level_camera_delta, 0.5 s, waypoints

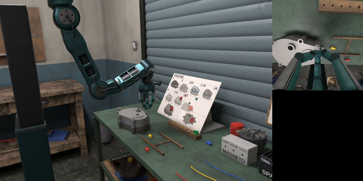R 46 379 1170, 0 100 0, 0 0 -100, 0, tips 0 -7 153, 4 2 151, -6 3 152. Base. Camera 520, -1 24 97, 100 5 0

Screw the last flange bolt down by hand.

R500500499500501500500t500502498i497498499m503498498 B500500500
